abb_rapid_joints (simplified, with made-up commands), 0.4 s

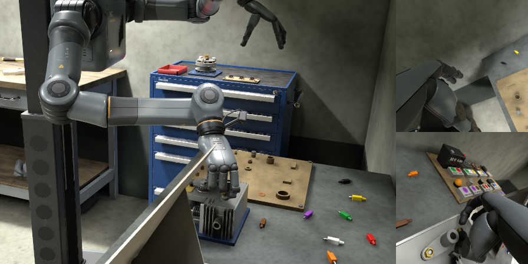R joints 4 53 -11 98 13 -86 88, 521 -542 83, 4 -4 -100, 30 -95 5, 3, tips 17 32 107, 25 59 109, 6 44 65, -13 41 58. L joints 81 39 -57 104 55 -95 74, 608 -12 362, 0 0 -100, -100 0 0, 96, tips 17 13 122, 29 -106 123, 6 -107 125, -18 -107 121. Torso joints 745. Base. Camera 523 -1417 522, -7 95 -32, 99 9 4
T_ROB_R: MoveAbsJ [3.8,53.5,-10.8,97.7,13.3,-86.0,88.1], v10, fine, tool0;
T_ROB_R: g_MoveTo 2.9;
T_ROB_R: Set_thumb [16.9,32.1,107.4];
T_ROB_R: Set_index [25.1,59.3,108.6];
T_ROB_R: Set_middle [5.6,43.6,64.7];
T_ROB_R: Set_ring [-13.4,41.3,57.8];
T_ROB_L: MoveAbsJ [80.5,39.1,-56.9,103.6,54.8,-95.0,73.6], v10, fine, tool0;
T_ROB_L: g_MoveTo 96.0;
T_ROB_L: Set_thumb [16.9,12.6,122.0];
T_ROB_L: Set_index [29.1,-106.0,123.5];
T_ROB_L: Set_middle [5.6,-106.9,124.6];
T_ROB_L: Set_ring [-18.0,-107.0,121.0];
Set_torso [745.3];
Set_base [0.0,0.0,0.0];

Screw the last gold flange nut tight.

T_ROB_R: MoveAbsJ [-10.1,68.6,-5.1,101.1,40.8,-46.9,43.4], v200, fine, tool0;
T_ROB_R: g_MoveTo 3.3;
T_ROB_R: Set_thumb [17.1,32.8,107.3];
T_ROB_R: Set_index [24.9,60.4,108.7];
T_ROB_R: Set_middle [5.6,43.6,70.7];
T_ROB_R: Set_ring [-13.4,40.3,62.8];
T_ROB_L: MoveAbsJ [80.5,39.1,-56.9,103.3,54.8,-94.8,73.4], v10, fine, tool0;
Set_base [0.1,0.0,0.0];
